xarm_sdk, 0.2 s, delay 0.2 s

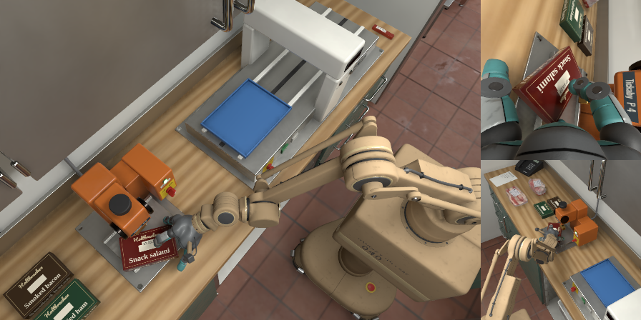R 582 -554 95, 74 -43 -52, -20 -88 44, 110, tips 0 -86 117, 21 12 119, -75 43 117. Camera 653 -258 1125, -36 -26 -89, -64 77 3
arm.set_servo_cartesian([582.2, -554.3, 95.4, 139.4, -47.3, 19.5])
arm.set_gripper_position(702)
arm.move_thumb(0.0, -85.6, 116.6)
arm.move_index(20.9, 12.0, 119.5)
arm.move_middle(-74.6, 43.1, 116.6)

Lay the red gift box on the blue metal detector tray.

arm.set_servo_cartesian([589.5, -571.1, 91.5, 139.4, -48.0, 14.5])
arm.set_gripper_position(695)
arm.move_thumb(0.0, -85.3, 116.2)
arm.move_index(20.8, 12.4, 119.5)
arm.move_middle(-76.9, 44.5, 114.4)
